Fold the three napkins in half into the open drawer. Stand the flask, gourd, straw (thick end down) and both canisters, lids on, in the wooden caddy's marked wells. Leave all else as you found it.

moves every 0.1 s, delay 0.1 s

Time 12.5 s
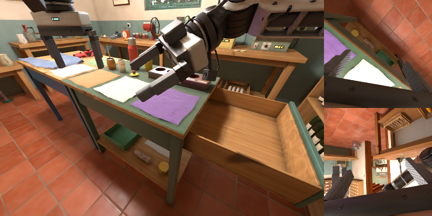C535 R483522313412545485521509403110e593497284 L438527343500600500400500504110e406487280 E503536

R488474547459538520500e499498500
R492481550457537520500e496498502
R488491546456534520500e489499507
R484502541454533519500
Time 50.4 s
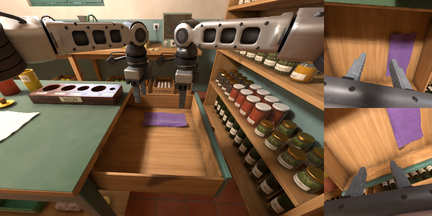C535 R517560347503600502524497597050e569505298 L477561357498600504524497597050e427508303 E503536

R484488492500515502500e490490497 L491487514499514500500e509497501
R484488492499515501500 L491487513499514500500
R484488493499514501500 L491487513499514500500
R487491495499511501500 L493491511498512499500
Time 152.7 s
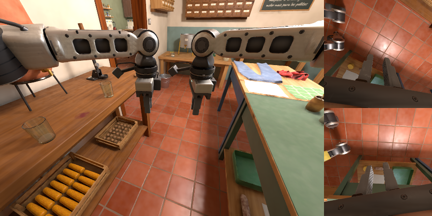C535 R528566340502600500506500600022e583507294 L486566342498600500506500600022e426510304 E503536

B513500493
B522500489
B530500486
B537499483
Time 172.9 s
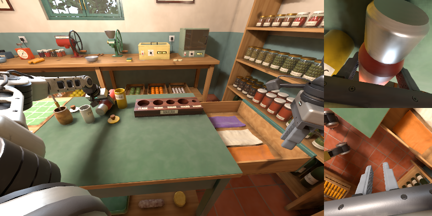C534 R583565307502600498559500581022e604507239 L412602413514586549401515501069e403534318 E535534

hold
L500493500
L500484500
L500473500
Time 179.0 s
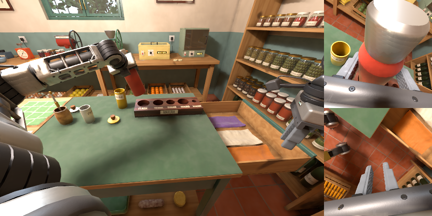C534 R583566307502600498559500581022e604507239 L459549404503554584594470516069e400531315 E535534

L517508506504509513500
L517509506504509514500
L516512506504509513500
L513516505503507509500
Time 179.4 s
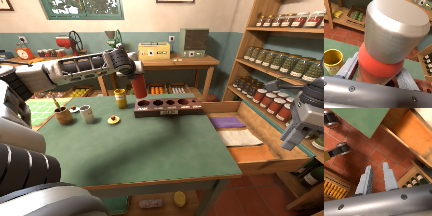C534 R583566307502600498559500581022e604507239 L466553407504550586599489501069e404529319 E535534

L510519504502505506500
L506519503
L503516502
L500509500
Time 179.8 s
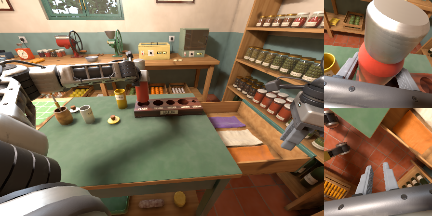C534 R583566307502600498559500581022e604507239 L471561409506548588600500493069e407530321 E535534

hold
hold
hold
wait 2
L500498500
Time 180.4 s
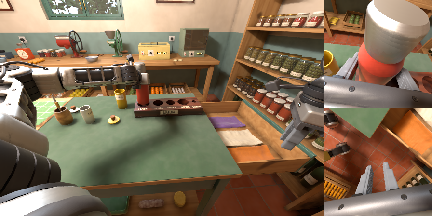C534 R583566307502600498559500581022e604507239 L471563409506548588600500493069e407530321 E535534

L501498500
hold
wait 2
L500500500
L499502500500500501500
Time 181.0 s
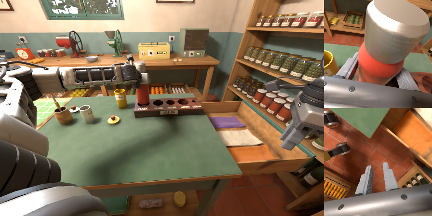C534 R583566307502600498559500581022e604507239 L471563409506548588600499493069e408530322 E535534

L499504500
L499505501499500501500
L500505501
L500504500
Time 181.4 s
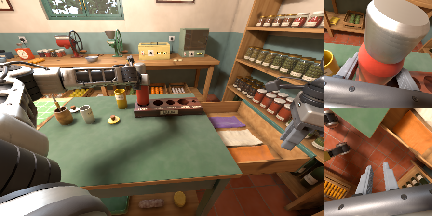C534 R583566307502600498559500581022e604507239 L470565410505549587600501493069e408530322 E535534

L500504499
L500504499
L500504499
L500504500
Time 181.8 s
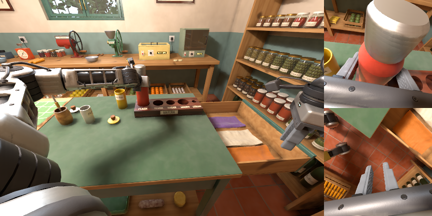C534 R583566307502600498559500581022e604507239 L470567410505549587600501493069e408530322 E535534

L500504500
L500505500
L500505499
L500504499
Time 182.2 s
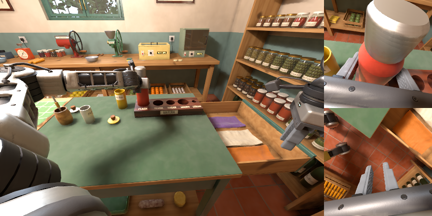C534 R583566307502600498559500581022e604507239 L470569410505549587600501493069e408531322 E535534

L500504499
L500504500
L500504500
L501504500
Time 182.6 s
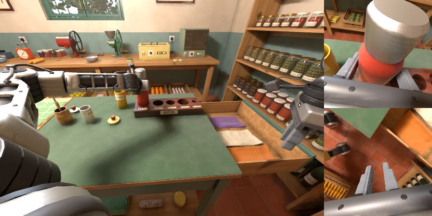C534 R583566307502600498559500581022e604507239 L470572410505549587600501493069e408531322 E535534

L500505499
L500505499
L500504500
L500504500
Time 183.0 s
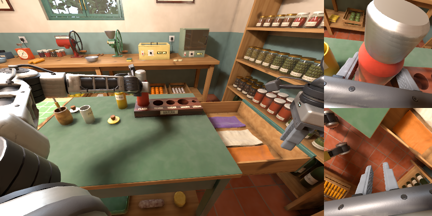C534 R583566307502600498559500581022e604507239 L470574410505549587600501493069e409532323 E535534

L500504499
L500504499
L500504500
L500500500500500500500
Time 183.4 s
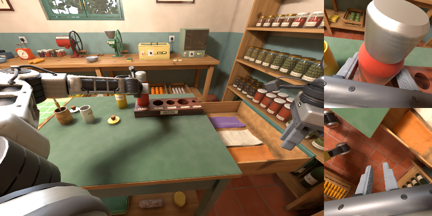C534 R583566307502600498559500581022e604507239 L471575410505548587600501493069e409532323 E535534

hold
hold
hold
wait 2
L500500500500500500517
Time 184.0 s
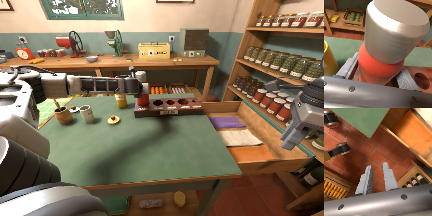C534 R583566307502600498559500581022e604507239 L470575410505548587600501493069e409532323 E535534

hold
hold
hold
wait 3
L500500496
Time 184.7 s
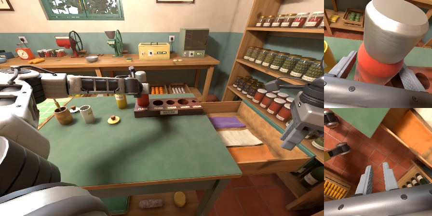C534 R583566307502600498559500581022e604507239 L470575410505548587600501493086e409532323 E535534

L500500492
L499499490
L499498489
L498497479
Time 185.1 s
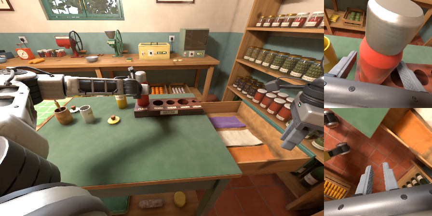C534 R583566307502600498559500581022e604507239 L470575406506549587600501493086e408532322 E535534

L496496466
L490496461500499500500
L486497463499498500500
L489499476
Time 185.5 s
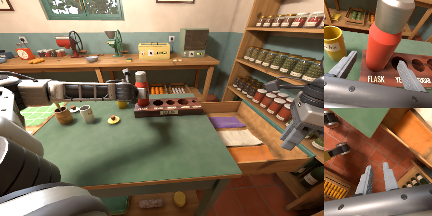C534 R583566307502600498559500581022e604507239 L467574392505549587600500494086e401534316 E535534

L495500491
hold
hold
L500500500
hold
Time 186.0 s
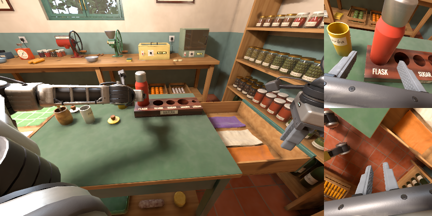C534 R583566307502600498559500581022e604507239 L465573388504549587600501495086e398535312 E535534

hold
L500501500
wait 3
L486499487500498500500
L473499474500496499500
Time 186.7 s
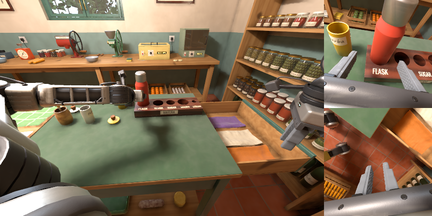C534 R583566307502600498559500581022e604507239 L465574388504549587600501495086e398535312 E535534

L467499469500496499500
L467500471500496500500e478509460
L466501474499495500500e480511458
L464502477499495500500e483509456
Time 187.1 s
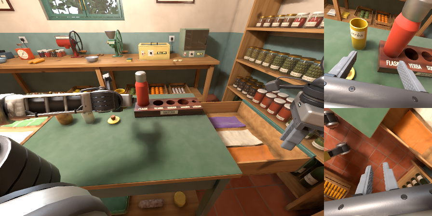C534 R583566307502600498559500581022e604507239 L453573376499549587600500501086e388538297 E535534

L461503482500495500500e486506454
L459504486500495500500e489505453
L458505490500495500500e492503455
L457505491500495500500e496500458
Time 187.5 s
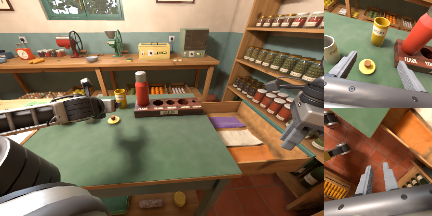C534 R583566307502600498559500581022e604507239 L436575367493550586600500508086e382541277 E535534

L456505491500495500500e499501459
L456505491500495500500
L456506491500495500500
L456505492500495500500e503495469
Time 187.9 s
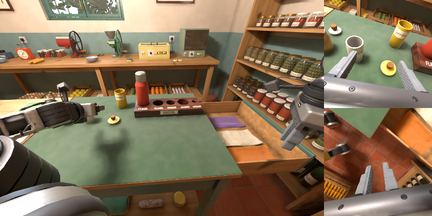C534 R583566307502600498559500581022e604507239 L417577363487550586599499516086e381541259 E535534

L457505492500495500500e504495474
L457506493500495500500e504495479
L457507496500495500500e503495485
L457508499500496500500e502494491
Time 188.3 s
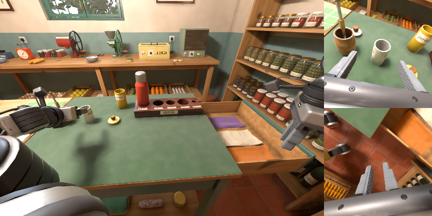C534 R583566307502600498559500581022e604507239 L398579360481550584597499523086e383538247 E535534

L458509502500497501500e500493496
L460510505500498500500e500496502
L467508506500498500500e499499506
L476506504e499499505
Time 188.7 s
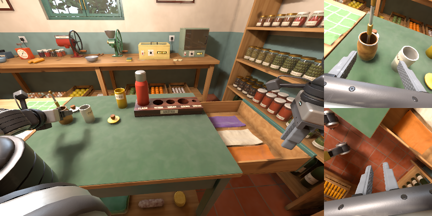C534 R583566307502600498559500581022e604507239 L380583360477550584596500527086e383536246 E535535

L488504502
hold
hold
hold
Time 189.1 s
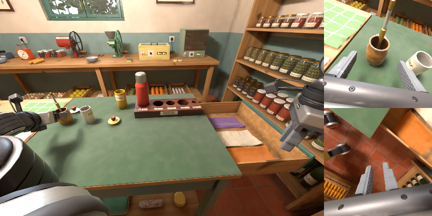C534 R583567307502600498559500581022e604508239 L374586361476550583596500528086e383537247 E535534

hold
L499502504
L498504508
L496507512
L495509515
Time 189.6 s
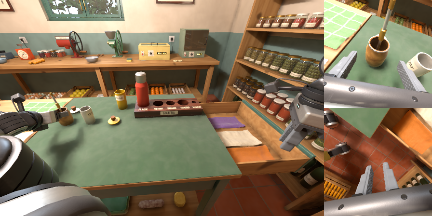C534 R583567307502600498559500581022e604508239 L373587364476550583596500528086e382537249 E535534

L495510517
L495510518
L495510517
L495510517
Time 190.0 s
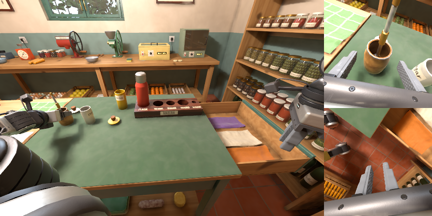C534 R583567307502600498559500581022e604508239 L371591371476550583596500528086e381540256 E535534

L495510517499499500500
L495509517
L496508513
L497506509
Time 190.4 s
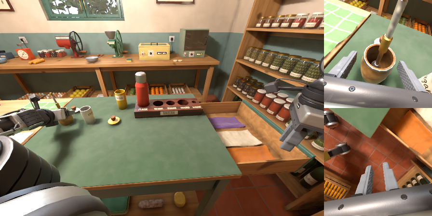C534 R583567307502600498559500581022e604508239 L369595379475550583596500529086e381542265 E535534

L499503505
hold
hold
hold
L500500500500500500495
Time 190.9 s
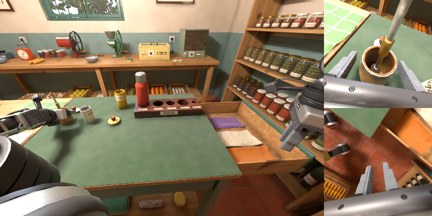C534 R583567307502600498559500581022e604508239 L368596380475550583596500529086e381543268 E535534

hold
L500500500500500500495
hold
L500500500500500500495
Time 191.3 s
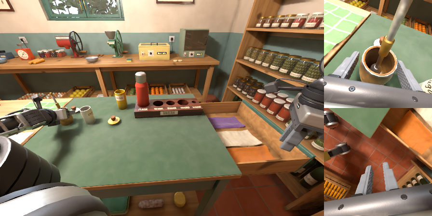C534 R583567307502600498559500581022e604508239 L368596380475550583596500529077e381543268 E535534

hold
L500500500500500500495
hold
L500500500500500500495
